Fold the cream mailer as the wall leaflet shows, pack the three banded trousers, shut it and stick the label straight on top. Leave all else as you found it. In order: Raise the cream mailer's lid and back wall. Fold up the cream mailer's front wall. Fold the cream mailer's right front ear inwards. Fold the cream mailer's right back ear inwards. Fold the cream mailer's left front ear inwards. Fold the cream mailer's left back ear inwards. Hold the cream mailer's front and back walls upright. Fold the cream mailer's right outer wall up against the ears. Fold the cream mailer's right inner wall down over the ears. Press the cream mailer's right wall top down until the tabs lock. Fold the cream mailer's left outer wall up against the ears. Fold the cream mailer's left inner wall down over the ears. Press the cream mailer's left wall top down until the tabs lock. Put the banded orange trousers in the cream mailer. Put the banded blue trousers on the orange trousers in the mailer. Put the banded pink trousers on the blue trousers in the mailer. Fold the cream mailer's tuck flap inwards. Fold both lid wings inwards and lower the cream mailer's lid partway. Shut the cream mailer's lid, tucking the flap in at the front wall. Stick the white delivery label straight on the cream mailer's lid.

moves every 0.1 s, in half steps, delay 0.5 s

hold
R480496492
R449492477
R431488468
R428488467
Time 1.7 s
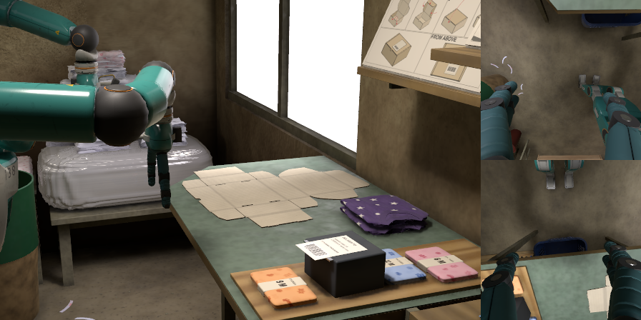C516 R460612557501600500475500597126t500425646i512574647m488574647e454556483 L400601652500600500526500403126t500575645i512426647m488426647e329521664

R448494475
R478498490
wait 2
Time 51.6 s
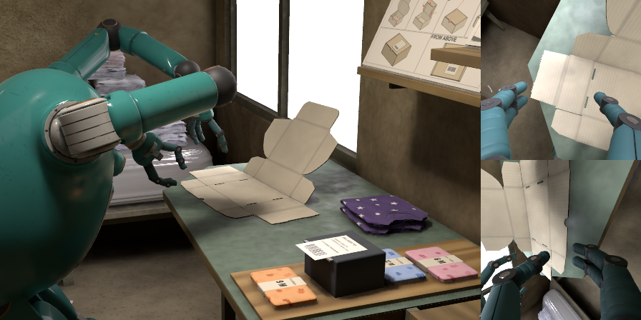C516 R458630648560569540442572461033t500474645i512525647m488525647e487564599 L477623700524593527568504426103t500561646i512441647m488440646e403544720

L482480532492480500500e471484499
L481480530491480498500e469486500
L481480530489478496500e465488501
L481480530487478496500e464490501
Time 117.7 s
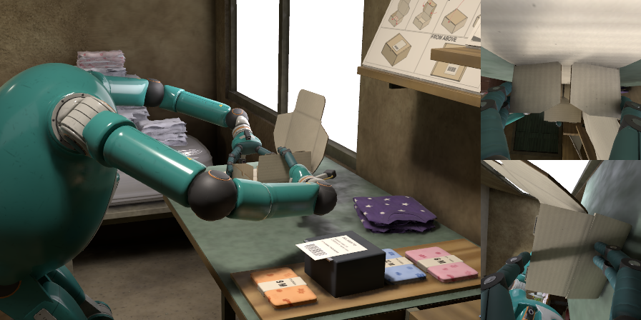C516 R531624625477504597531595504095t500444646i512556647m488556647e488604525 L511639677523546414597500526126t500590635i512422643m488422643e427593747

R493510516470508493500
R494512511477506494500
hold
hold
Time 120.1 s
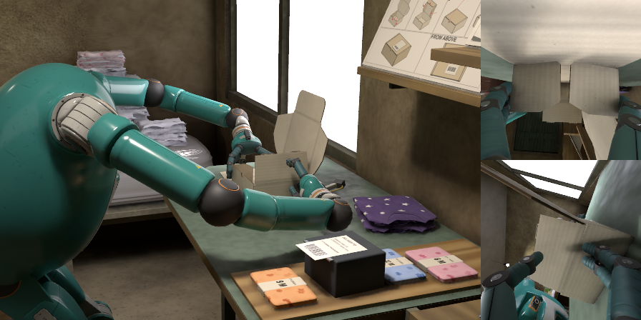C516 R535626626467491594526595519052t500468644i512537646m488538646e491612537 L511639677523546414597500526126t500589637i512422644m488421643e427593747

R494500511476508492500i500508502
R496500509485504495500i500508501m500501500
R497502505491502498500
Rm500499500
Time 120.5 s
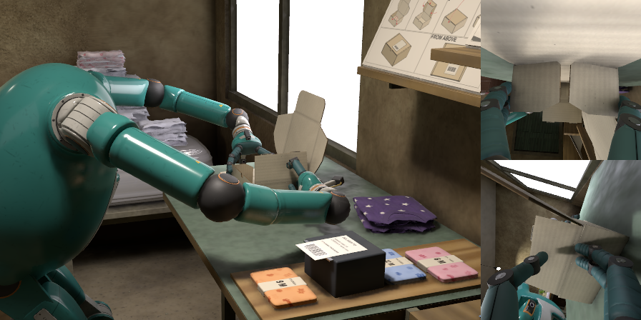C516 R534626628471505596531595505047t500467645i512530646m488533646e491604531 L511639677523546414597500526126t500589637i512422644m488421643e427593747

hold
R500500502t500501500
R500500502498500498500t500506499i500495499m500496500
R494498501487506494500t500511498i500491499m500492499
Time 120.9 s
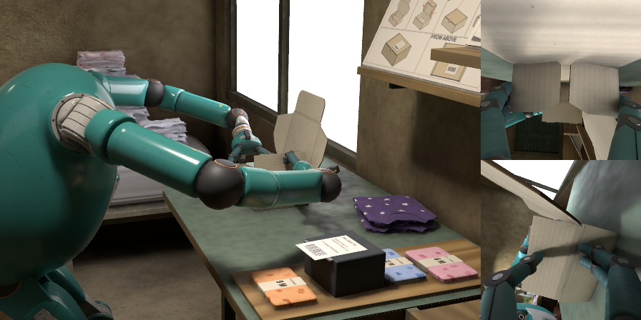C516 R534626629477521595536593488055t500464645i512536647m488536647e491598527 L511639677523546414597500526126t500589637i512422644m488421643e427593747

R490498502473512489500t500511498i500490499m500491499
R491502506467514488500t500509499i500492499m500491499
R496506509463514489500t500507499i500493499m500493499
R498508511459514488500t500507499i500494499m500494499
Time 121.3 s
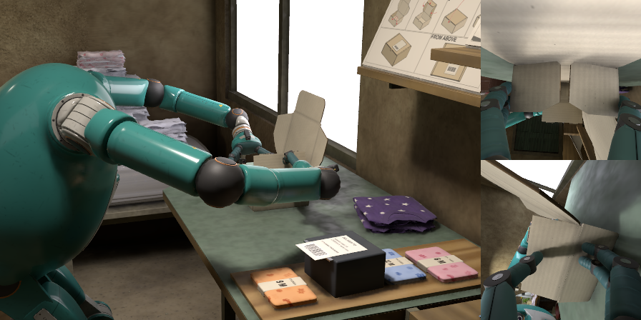C516 R534626629477523595536592487055t500465645i512539647m488535646e491598527 L511639677523546414597500526126t500589637i512422644m488421643e427593747

R498508513457514488500i500494499m500495499
R496508513455514488500t500494502i500500501m500504501
R496508513453516487500t500492503m500505502 Lt500487507
R497510515452516485500t500491503
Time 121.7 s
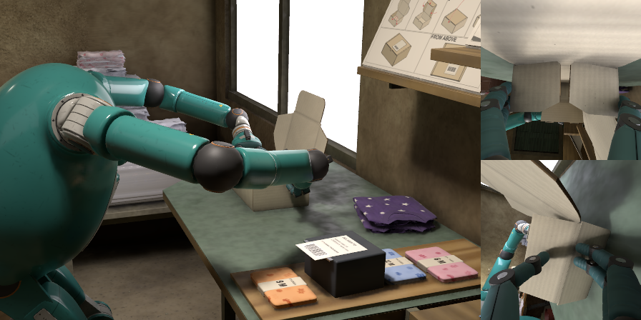C516 R532627630491548587542581459033t500476644i512528645m488524645e491586523 L511639677523546414597500526126t500589637i512422644m488421643e427593747

R497514517450516485500t500493502e523428569
R499520515448518485500e524442583
R500522512452518485500e522458585
R502526508466512490500t500501500
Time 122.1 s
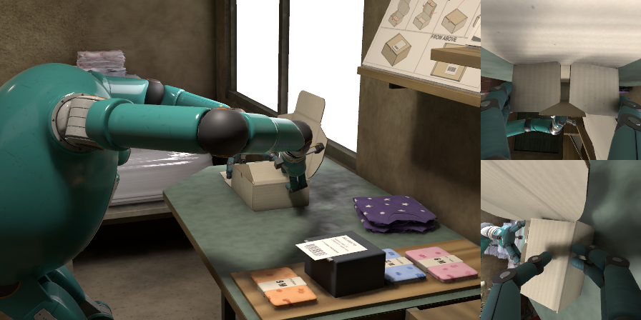C516 R532629632504571570543562434034t500474645i512526646m488525646e494569528 L511639677523546414597500526126t500589637i512422644m488421643e427593747

R503524504478508494500t500502500
R506530499485506497500t500503500
R509536494487504496500t500504500
R511536492487504496500
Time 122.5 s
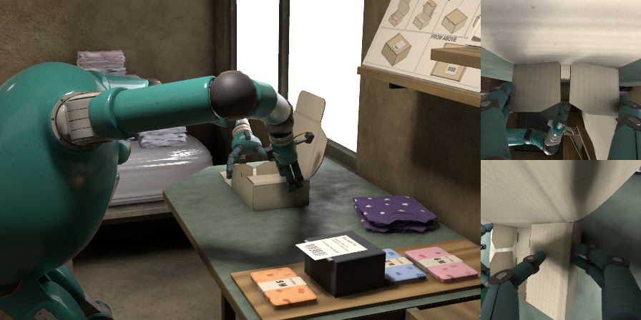C516 R532632634520589540538531413043t500467646i512526646m488527647e498557544 L510639677523545414597500526126t500590637i512422644m488421643e427593747

R512532488485504499500t500504499
R512528488485504499500t500504499
R509524492489504498500t500505499
R505516495
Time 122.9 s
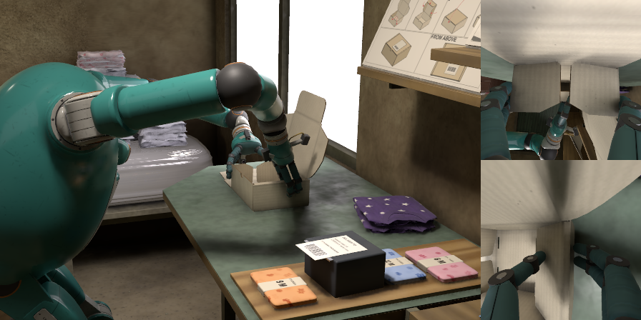C516 R533637635525592529536519409041t500469646i512527646m488527647e500557550 L510639677523546414597500526126t500590637i512422644m488421643e427593747

hold
hold
hold
Rt500503500
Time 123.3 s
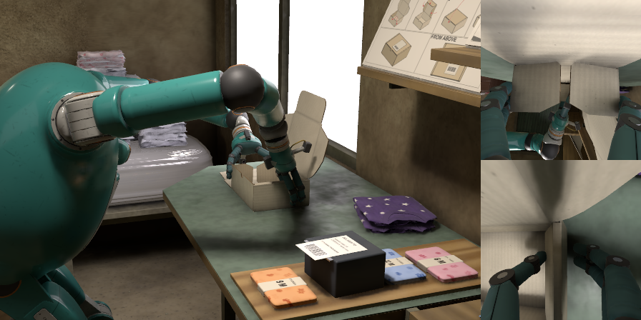C516 R535642633528594521533511406039t500471646i512527646m488527647e501558554 L511639677523546414597500526126t500590637i512422644m488421643e427593747

Rt500502500i500496500m500496500
Rt500501500m500495500
Rt500500499i500496500m500495500
Rt500500499i500496500m500495500
